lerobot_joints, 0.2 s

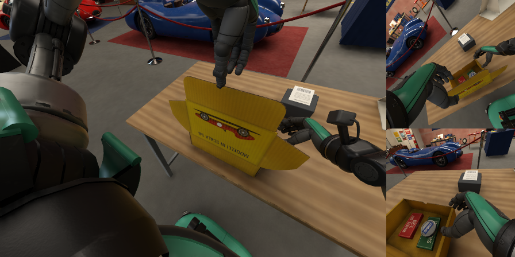R joints 30 27 -35 120 36 -61 62, 483 29 890, -4 71 -71, 100 5 0, 62, tips 15 8 124, 21 85 125, 4 85 125, -12 87 122, -27 88 109. L joints 119 60 -66 134 96 -106 77, 349 152 1128, -11 0 -99, -99 -5 11, 45, tips 15 -17 124, 21 -77 125, 4 -76 125, -13 -77 121, -27 -79 109. Torso joints 217. Base. Head 38 43. Camera 131 51 1261, 46 45 -77, 61 -79 -10
{"right_j1.pos": 29.6, "right_j2.pos": 27.1, "right_j3.pos": -35.0, "right_j4.pos": 119.8, "right_j5.pos": 35.8, "right_j6.pos": -61.4, "right_j7.pos": 61.7, "right_grip.pos": 64, "right_thumb_x.pos": 15.0, "right_thumb_y.pos": 8.4, "right_thumb_z.pos": 124.2, "right_index_x.pos": 21.2, "right_index_y.pos": 85.4, "right_index_z.pos": 125.5, "right_middle_x.pos": 3.8, "right_middle_y.pos": 85.1, "right_middle_z.pos": 125.2, "right_ring_x.pos": -12.1, "right_ring_y.pos": 86.5, "right_ring_z.pos": 122.0, "right_little_x.pos": -27.0, "right_little_y.pos": 88.2, "right_little_z.pos": 109.1, "left_j1.pos": 119.1, "left_j2.pos": 59.7, "left_j3.pos": -66.0, "left_j4.pos": 134.3, "left_j5.pos": 96.3, "left_j6.pos": -105.8, "left_j7.pos": 76.5, "left_grip.pos": 47, "left_thumb_x.pos": 15.0, "left_thumb_y.pos": -16.6, "left_thumb_z.pos": 124.0, "left_index_x.pos": 21.4, "left_index_y.pos": -76.6, "left_index_z.pos": 125.5, "left_middle_x.pos": 3.6, "left_middle_y.pos": -76.2, "left_middle_z.pos": 125.0, "left_ring_x.pos": -12.9, "left_ring_y.pos": -77.0, "left_ring_z.pos": 121.4, "left_little_x.pos": -27.2, "left_little_y.pos": -78.8, "left_little_z.pos": 108.9, "t1.pos": 217.0, "forward.pos": 0.0, "left.pos": 0.0, "turn_left.pos": 0.0, "pan.pos": 37.8, "tilt.pos": 43.3}

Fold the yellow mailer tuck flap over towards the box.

{"right_j1.pos": 29.3, "right_j2.pos": 27.2, "right_j3.pos": -35.1, "right_j4.pos": 119.5, "right_j5.pos": 35.7, "right_j6.pos": -60.9, "right_j7.pos": 61.5, "right_grip.pos": 65, "right_thumb_x.pos": 15.0, "right_thumb_y.pos": 7.8, "right_thumb_z.pos": 124.3, "right_index_x.pos": 21.2, "right_index_y.pos": 85.6, "right_index_z.pos": 125.5, "right_middle_x.pos": 3.8, "right_middle_y.pos": 85.9, "right_middle_z.pos": 125.8, "right_ring_x.pos": -12.1, "right_ring_y.pos": 86.4, "right_ring_z.pos": 121.9, "right_little_x.pos": -27.1, "right_little_y.pos": 88.2, "right_little_z.pos": 109.1, "left_j1.pos": 118.5, "left_j2.pos": 59.8, "left_j3.pos": -66.4, "left_j4.pos": 134.5, "left_j5.pos": 95.9, "left_j6.pos": -105.5, "left_j7.pos": 76.6, "left_grip.pos": 44, "left_thumb_x.pos": 15.1, "left_thumb_y.pos": -19.1, "left_thumb_z.pos": 124.0, "left_index_x.pos": 21.4, "left_index_y.pos": -74.1, "left_index_z.pos": 125.5, "left_middle_x.pos": 3.6, "left_middle_y.pos": -73.7, "left_middle_z.pos": 125.0, "left_ring_x.pos": -12.9, "left_ring_y.pos": -74.5, "left_ring_z.pos": 121.4, "left_little_x.pos": -27.2, "left_little_y.pos": -75.9, "left_little_z.pos": 108.9, "t1.pos": 217.0, "forward.pos": 0.0, "left.pos": 0.0, "turn_left.pos": 0.0, "pan.pos": 37.8, "tilt.pos": 43.3}
